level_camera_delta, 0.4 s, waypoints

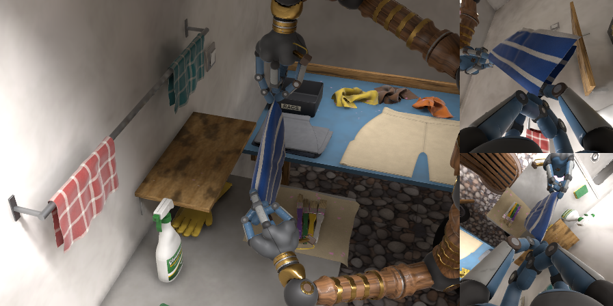R 112 758 1287, -7 99 -8, -94 -4 33, 0, tips 0 -3 174, -25 0 111, 8 13 180, 18 0 144. L 57 979 1141, -35 -33 88, 29 85 44, 0, tips 0 5 175, -27 0 110, 0 -14 180, 12 0 139. Base. Camera 2206, -1 59 81, 100 1 0

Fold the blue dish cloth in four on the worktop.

R503514504496500499500t500502499i499500503m499496498r508500490 L498499484478507508500t500497498i501500504m500508496r505500490 B500500500
